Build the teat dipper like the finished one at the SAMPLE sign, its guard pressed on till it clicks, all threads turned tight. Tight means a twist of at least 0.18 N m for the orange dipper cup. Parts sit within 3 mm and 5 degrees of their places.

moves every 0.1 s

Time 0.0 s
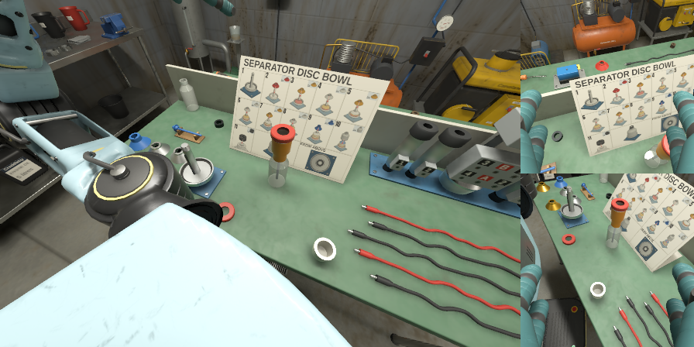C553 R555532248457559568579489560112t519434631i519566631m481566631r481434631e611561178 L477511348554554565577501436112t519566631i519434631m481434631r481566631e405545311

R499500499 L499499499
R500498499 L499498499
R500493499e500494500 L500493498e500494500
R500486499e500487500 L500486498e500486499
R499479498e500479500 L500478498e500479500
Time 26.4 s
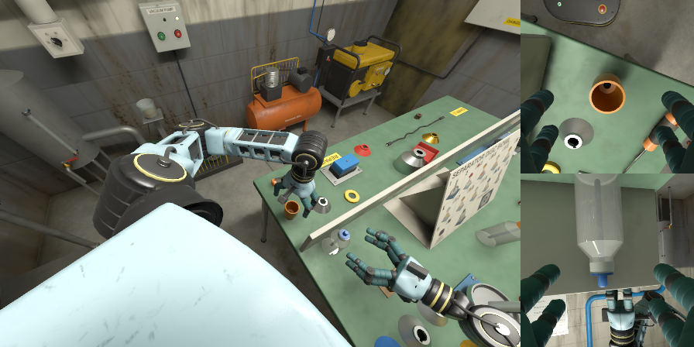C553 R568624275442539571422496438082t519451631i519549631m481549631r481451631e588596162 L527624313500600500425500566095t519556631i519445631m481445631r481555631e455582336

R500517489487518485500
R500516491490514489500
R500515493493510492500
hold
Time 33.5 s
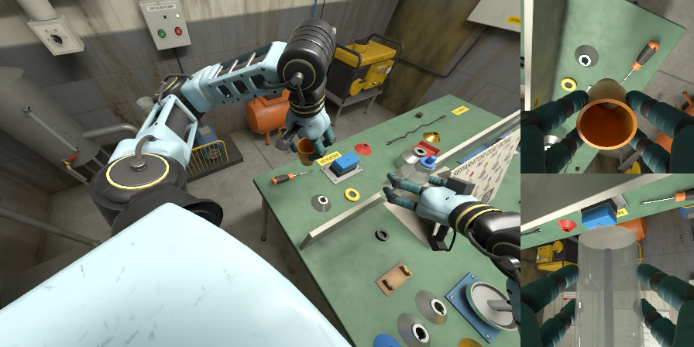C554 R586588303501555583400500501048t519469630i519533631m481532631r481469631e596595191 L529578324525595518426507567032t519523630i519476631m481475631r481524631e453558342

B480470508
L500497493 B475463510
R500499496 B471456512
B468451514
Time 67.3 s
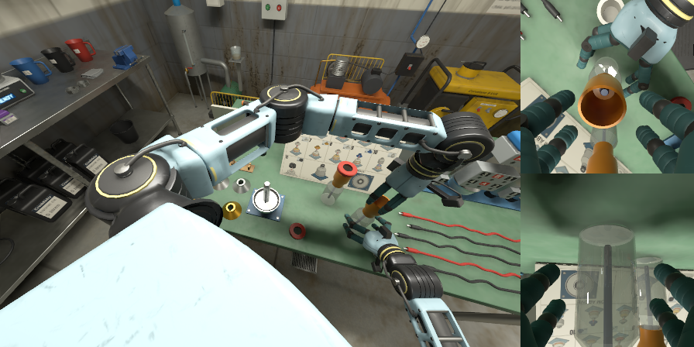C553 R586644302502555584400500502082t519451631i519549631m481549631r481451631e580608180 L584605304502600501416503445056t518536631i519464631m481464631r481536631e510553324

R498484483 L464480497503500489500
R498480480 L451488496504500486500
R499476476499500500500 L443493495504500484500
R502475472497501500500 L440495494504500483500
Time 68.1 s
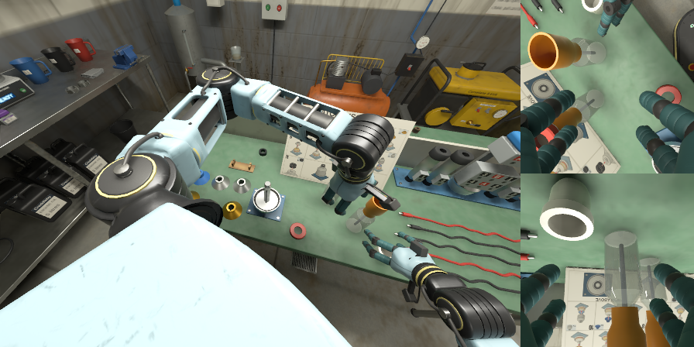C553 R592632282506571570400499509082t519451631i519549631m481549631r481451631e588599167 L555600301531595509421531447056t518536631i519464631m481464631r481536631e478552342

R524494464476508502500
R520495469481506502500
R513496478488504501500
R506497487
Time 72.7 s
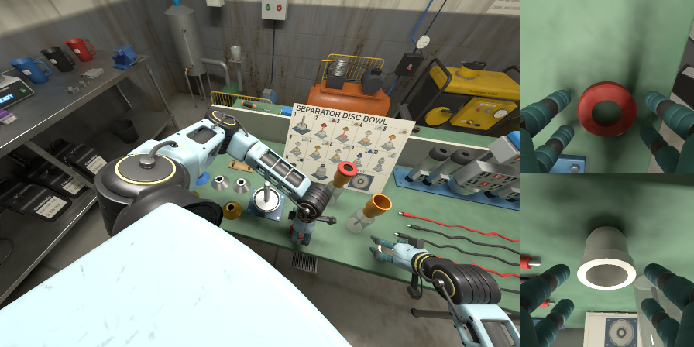C553 R601645283508585552401500516065t519459631i519541631m481541631r481459631e589601178 L534654299500600499484499401064t518540631i519460631m481460631r481540631e472577338

L499504499
hold
hold
hold
Rt500511500i500489500m500489500r500511500 Lt500495500i500505500m500505500r500495500
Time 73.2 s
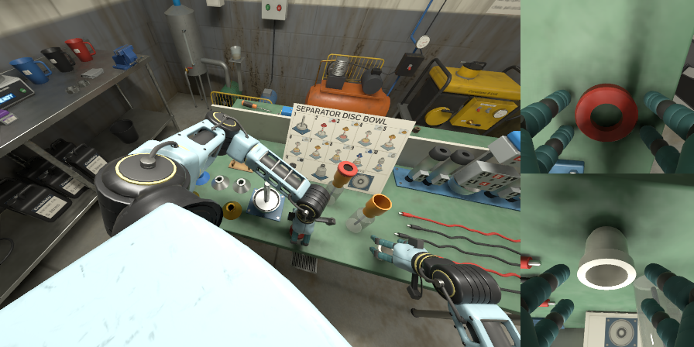C553 R601645283508585552401500516065t519460631i519541631m481541631r481460631e589601178 L534656299500600499484499401063t518540631i519460631m481460631r481540631e472578338

Rt500503500i500495500m500495500r500505500
Rt500503500 Lt500495500m500505500
Rt500505500i500495500m500495500r500505500 Lt500495500i500505500m500505500r500495500
Rt500505500 Lt500495500i500505500m500505500r500495500
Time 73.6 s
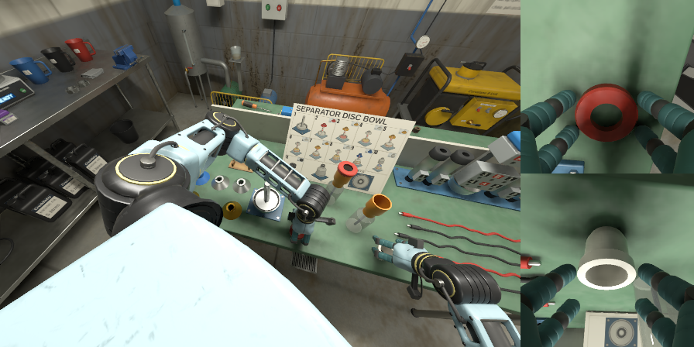C553 R601645283508585552401500516054t519465631i519535631m481535631r481465631e589601178 L534656299500600499484499401053t518534631i519465631m481465631r481535631e472578338

Rt500505500i500495500r500505500 Lt500495500i500505500m500505500r500495500
Rt500504499i500494499m500494499r500507499 Lt500495500i500505500m500505500r500495500
Rt500508498i500487497m500488497r500513497 Lt500495500i500505500m500505500r500495500
Rt500513497i500480495m500482495r500518495 Lt500501500i500502500m500501500r500495500
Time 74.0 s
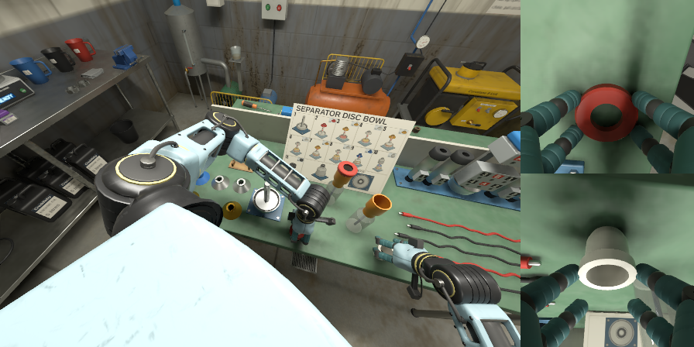C553 R601645283508585552401500516045t519470631i519531631m481525630r481476630e589601178 L534656299500600499484499401044t518529631i519469631m481469631r481530631e472578338

Rt500510498i500483496m500487497r500512497 Lt500499499i500503499m500503499r500497499
Rt500507499i500488498m500497500r500502500 Lt500494499i500511498m500511498r500490498
Rt500504500i500492499m500506502r500494502 Lt500488498i500517496m500518496r500484496
R499497500t500503500i500494499m500509502r500491502 L499497500t500487497i500519495m500519495r500481495
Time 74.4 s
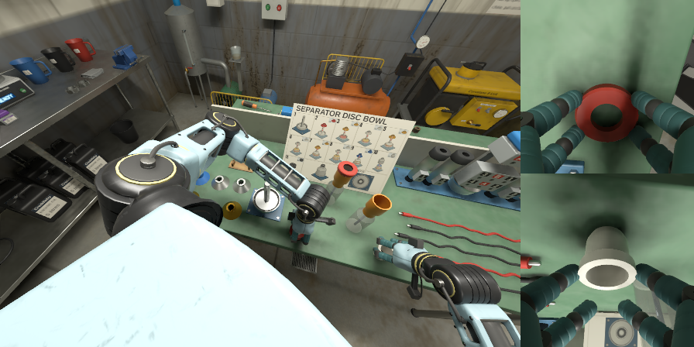C553 R601645283508585552401500516045t519469631i519531631m481519629r481481629e589601178 L534656299500600499484499401041t519528631i519471631m481471631r481528631e472578338

R499491499t500502499i500496499m500509501r500492501 L499492500
R499478500499501500500t500502499i500497499m500507501r500493501 L499479501502500497500
R499461500497501499500t500501500i500498500m500505501r500495501 L498462502504500493500
R497445503493502498500t500502500i500497500 L496448508506500487500
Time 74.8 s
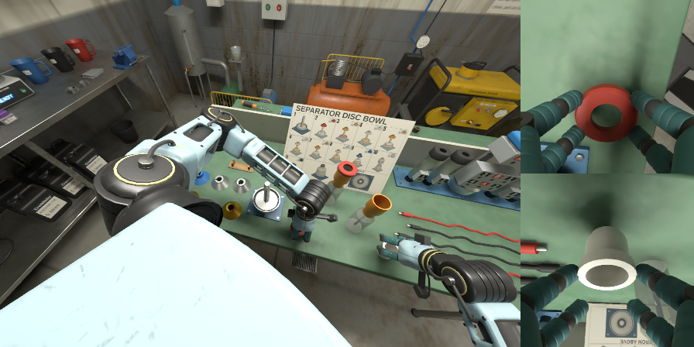C553 R600639283509586551401500517046t519469631i519532631m481527630r481474630e591599179 L533649299503600501484502401041t519528630i519471631m481471631r481528631e470575339

R495433505488504496500t500505499i500492499m500496499r500503499 L494440515509501481500
R492427508486504496500t500509498i500486497m500490497r500510497 L493445519510501480500
R490424510488503497500t500510498i500485497m500489497r500511497 L494458517508500484500
R488424511e520466549 L496474512505500490500
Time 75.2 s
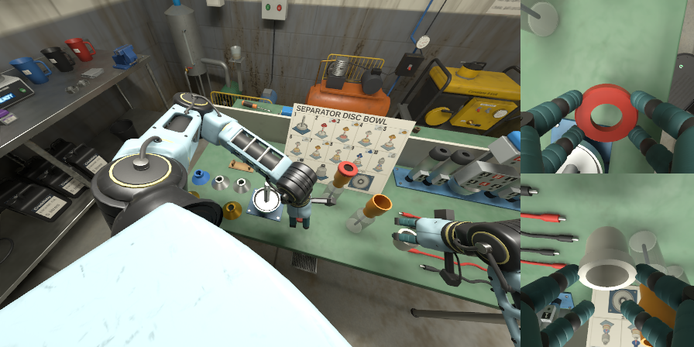C553 R599616285514591539402507520045t519470630i519531631m481520629r481480629e597594193 L532631305524597511485515402041t519528630i519471631m481471631r481528631e457567342

R487425513t500507499i500489498m500499500r500501500e525452539
R485429516502500501500t500506500i500491499m500504502r500496502e525446530 L500495502
R481435519508498503500t500504500i500493499m500506502r500494502e516456524
R478451522512497504500t500504500i500494499m500507502r500494502
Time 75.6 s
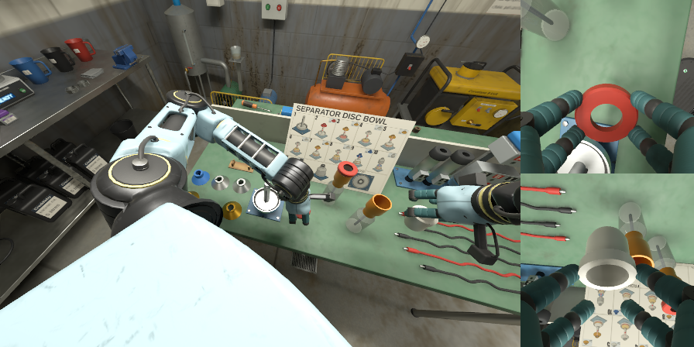C554 R593590291513590541402505520045t519470631i519531631m481521630r481479630e604579204 L532628307528595513485517403041t519528630i519471631m481471631r481528631e454565341

R476473523512497504500i500495499r500495501
R478496520510498502500t500503500m500504501r500496501
R483513516507498501500i500496500m500503501r500497501
R489517510t500502500r500497501
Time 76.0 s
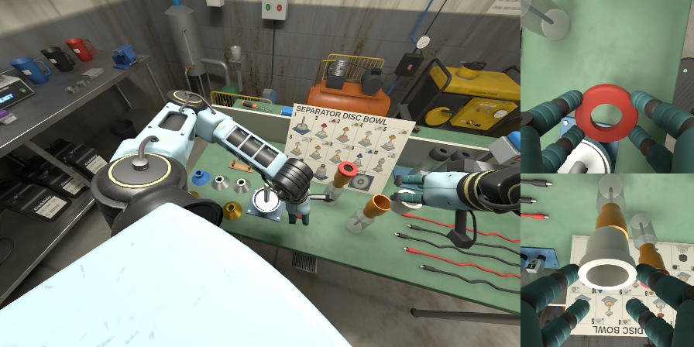C554 R586588299510586550402501518046t519469631i519532631m481526631r481475631e603578208 L532628307528595513485517403041t519528630i519471631m481471631r481528631e454565341

R495512504m500502500
hold
R499501499501500501500
Ri500496500m500501500
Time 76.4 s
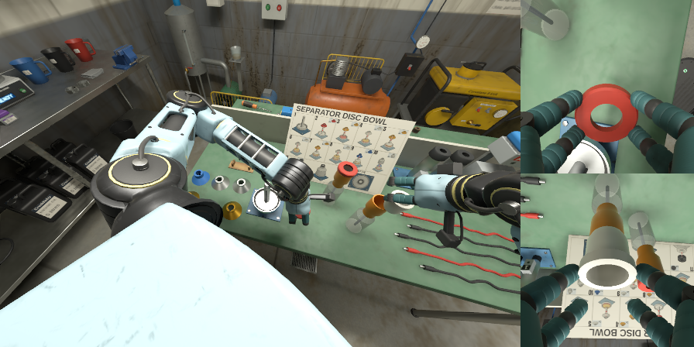C554 R585590300509585552401500517046t519469631i519532631m481527631r481473631e602580208 L532628307528595513485517403041t519528630i519471631m481471631r481528631e454565341

hold
R500499501
R502499509
R503500518
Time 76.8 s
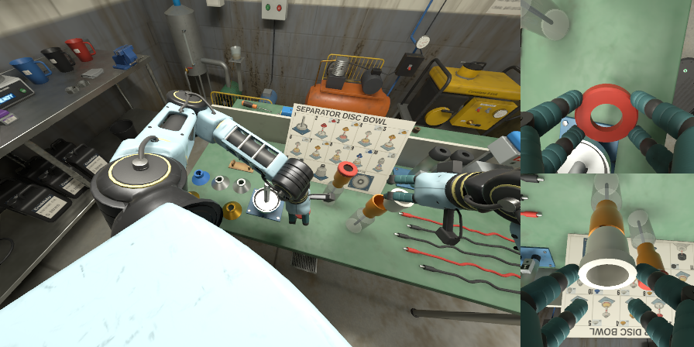C553 R586590301509585552402499517046t519469631i519532632m481528631r481473631e602580208 L532628307528595513485517403041t519528630i519471631m481471631r481528631e454565341

R503505521r500499500
R503511518501500499500
R501515510
R500517503
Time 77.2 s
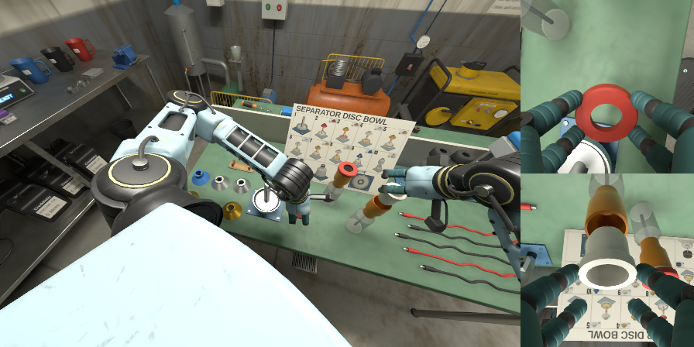C554 R587593307509585552401500517046t519469631i519532632m481528631r481473631e601580212 L532628307528595513485517403041t519528630i519471631m481471631r481528631e454565341

R500517500
R500516499
R500516499
R500517499
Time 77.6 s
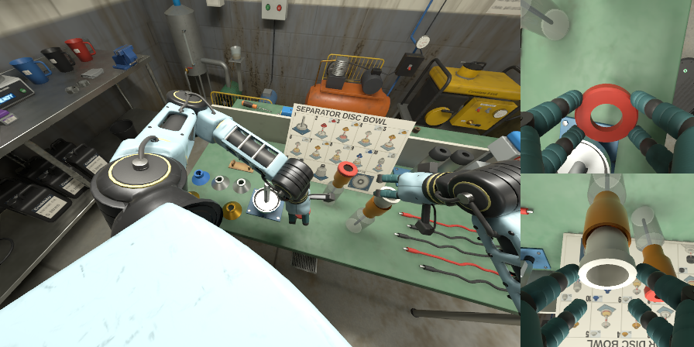C554 R587600308509585552401500517046t519469631i519532632m481528631r481472631e600583211 L532628307528595513485517403041t519528630i519471631m481471631r481528631e454565341

R499517498
R499516498
R499514498
R500511499
